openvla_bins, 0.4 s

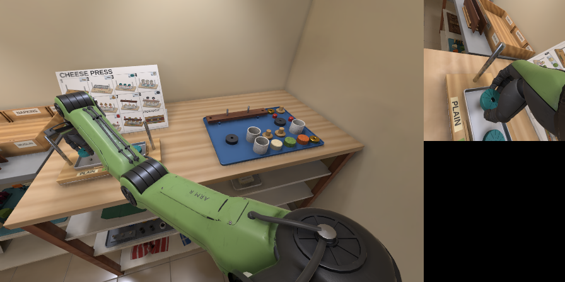R -458 31 575, 0 75 66, -90 -29 33, 42, tips 14 18 124, 24 74 126, 6 74 125, -10 43 55. Base. Head -38 41. Camera 1352, 0 -75 -66

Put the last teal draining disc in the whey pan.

127 132 131 129 127 127 72 128 128 128 128 128 128 128 128 128 128 128 128 128 128 128 128 128
